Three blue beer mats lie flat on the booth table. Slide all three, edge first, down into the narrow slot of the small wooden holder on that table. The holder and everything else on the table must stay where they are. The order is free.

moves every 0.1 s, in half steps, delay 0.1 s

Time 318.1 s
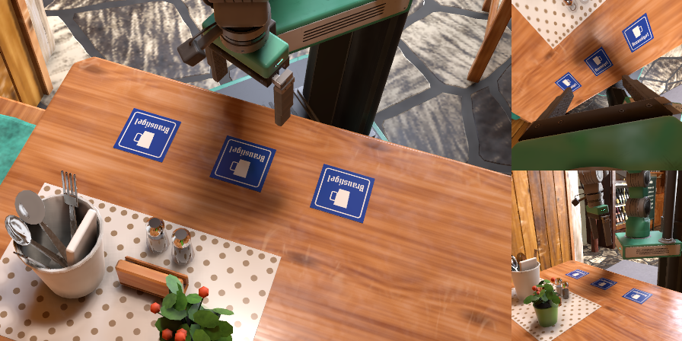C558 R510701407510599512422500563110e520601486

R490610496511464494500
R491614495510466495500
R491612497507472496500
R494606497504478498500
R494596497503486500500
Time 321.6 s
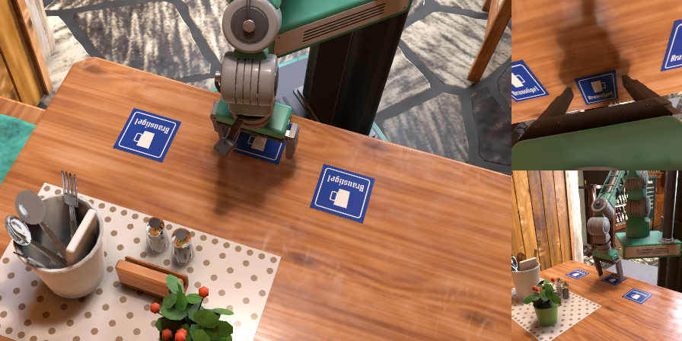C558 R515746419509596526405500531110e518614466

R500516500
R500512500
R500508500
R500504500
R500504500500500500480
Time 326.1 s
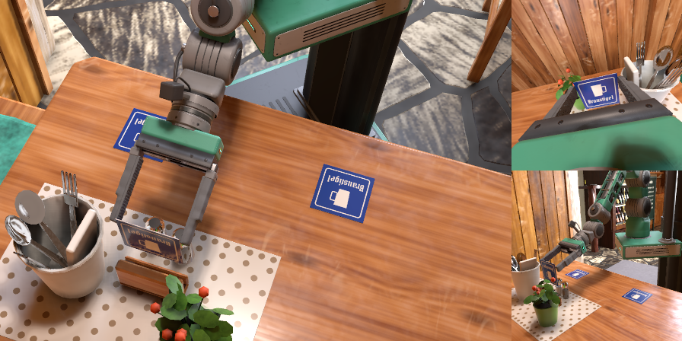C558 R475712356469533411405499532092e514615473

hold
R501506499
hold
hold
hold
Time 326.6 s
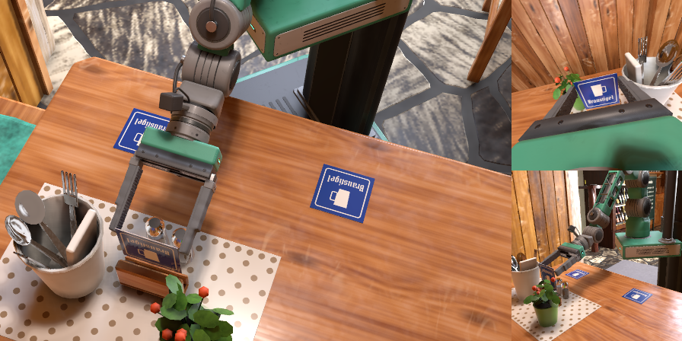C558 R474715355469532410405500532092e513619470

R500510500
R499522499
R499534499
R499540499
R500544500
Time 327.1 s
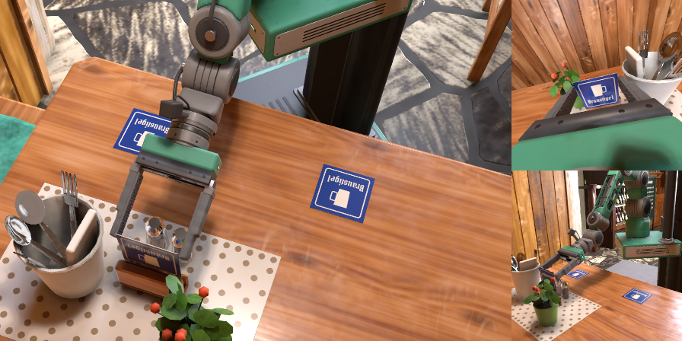C558 R474720355469532410405500532092e512621467

R499542499
R500536500
R500526500
R501518501
R500512500
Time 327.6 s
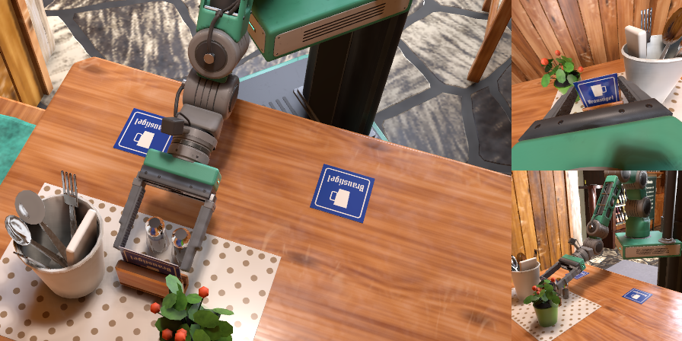C558 R474729355469532410405500532092e510627462

hold
hold
hold
R500500500500500500507
hold
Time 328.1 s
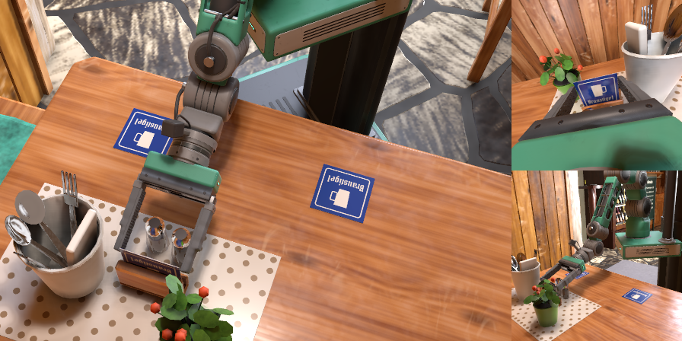C558 R474730355469531410405500532092e510628461

hold
hold
hold
hold
R502496507
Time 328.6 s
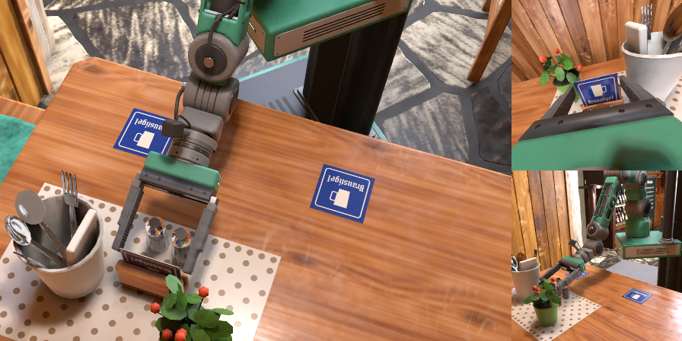C558 R474730355469531410405500532099e510628461

R506490517
R509480534503500500500
R514470552506500497500
R515464572513500495511
R514462590522500491500
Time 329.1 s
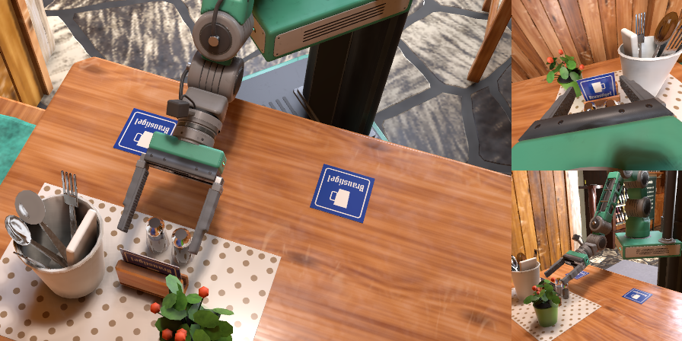C558 R476725363470534411405500532099e511623467

R510468595531500491500
R505476588536500488500
R499488576539500488500
R495492569541500486500
R493498565541500486500
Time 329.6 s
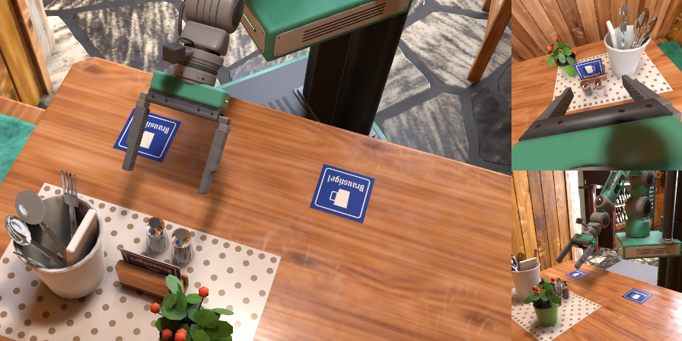C558 R478719385474560424405500532110e517607489

R489500561541500486500
R488504557541500486500
R483506553541500486500
R482508551541500486500
R479510549541500486500
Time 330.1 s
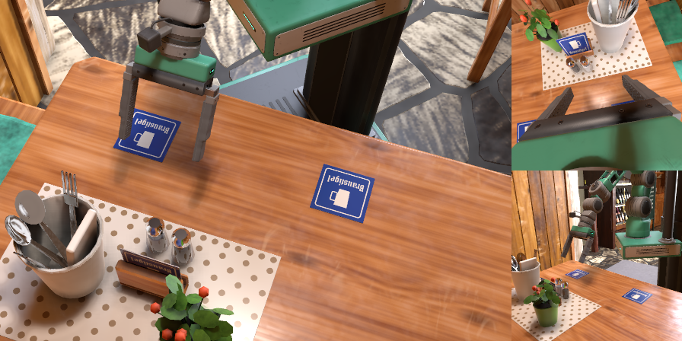C558 R475719399483584449405500532110e519602497

R479514546541500486500
R477516542541500486500
R476518540541500486500
R476522540539500488500
R478530537539500488500
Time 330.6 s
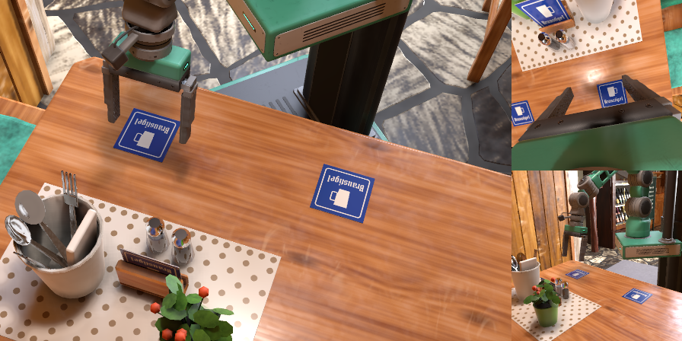C558 R470723410494598480405501532110e514603491

R480538536539498488500
R481548532539500488500
R484556526538500489500
R488562519534500491500
R493564513527500492500
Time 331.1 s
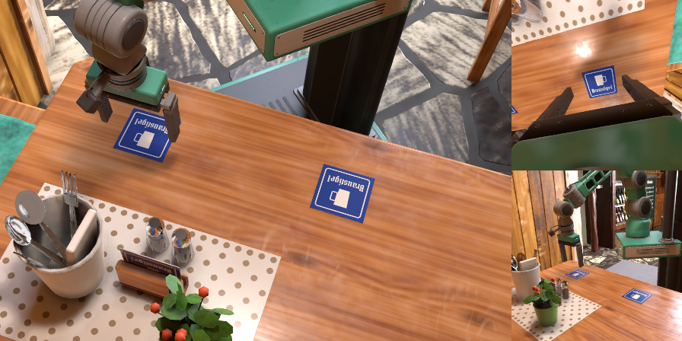C558 R465734418505599513405500532110e503611475

R496556507520500494500
R499542504513500495500
R500524500507500498500
R500510500
hold
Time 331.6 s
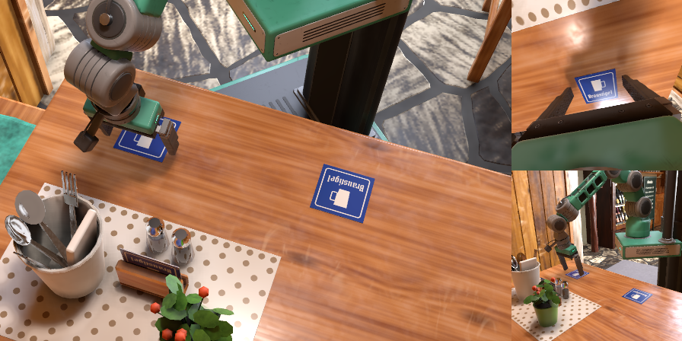C558 R464745420509596526405500532110e497622463

hold
hold
R500508500
R500516500
R500520500
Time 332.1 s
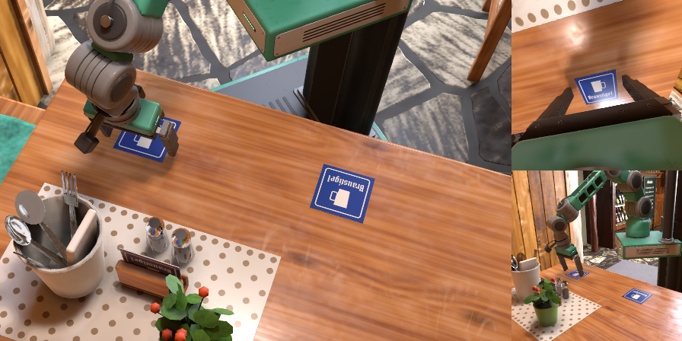C558 R464746420509596526405500532110e497622463

R500516500
R500512500
R500508500
hold
R500504500500500500480
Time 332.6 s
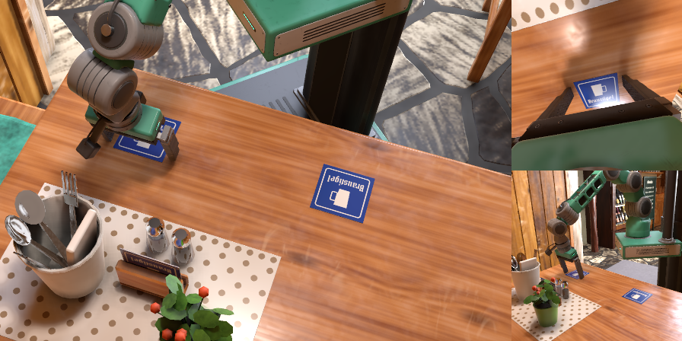C558 R464749420509596526405500532110e497624462

hold
hold
hold
hold
hold
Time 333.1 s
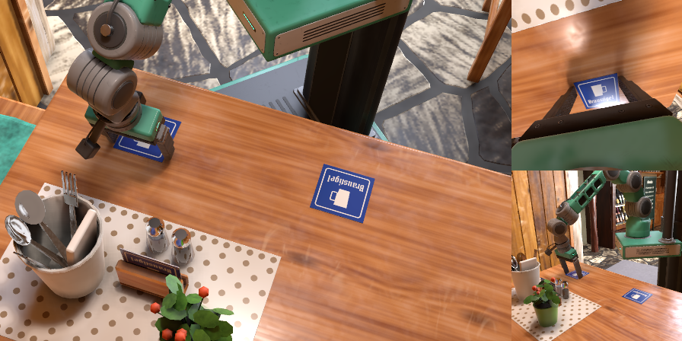C558 R464749419509596526405500532093e496624462

hold
hold
R501496501496500502500
R504484501492500503500
R507466498483500506500
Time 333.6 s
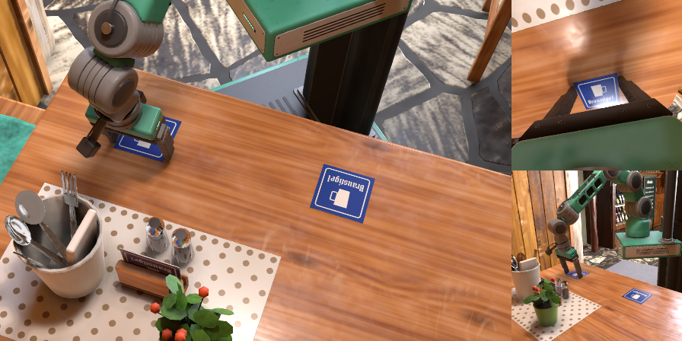C558 R464749420508597524405500532092e497624462

R510452493476500508500
R512442487471500508500
R515438481468500511500
R515436476465500511500
R518438470464500512500
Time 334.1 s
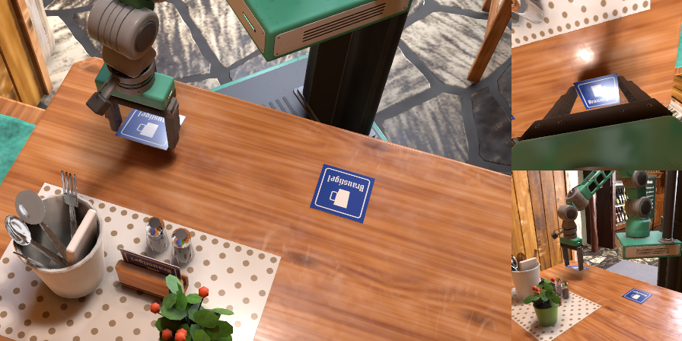C558 R467736417500600501405500532092e504611476

R517440464462500511500
R519444460465500511500
R518448454465500511500
R520452450464500512500
R520454447464500512500
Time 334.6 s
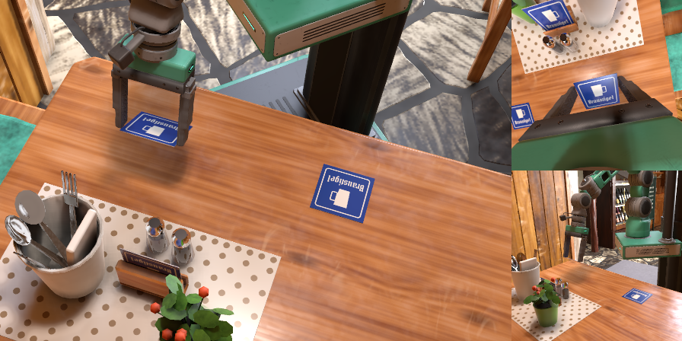C558 R472721406490595470405500532092e515602492

R520456441462500511500
R518458437462500511500
R517462436464500512500
R514466433464500512500
R511468430464500512500
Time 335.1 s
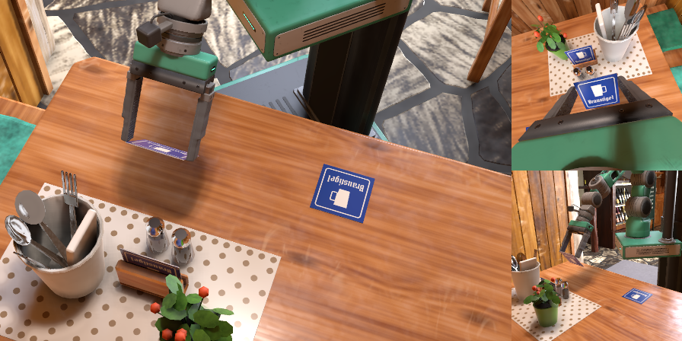C558 R476711391480579442405500532092e520601498

R508474428462500511500
R504480426464500512500
R498488421464500512500
R492498418464500512500
R488510417464500512500
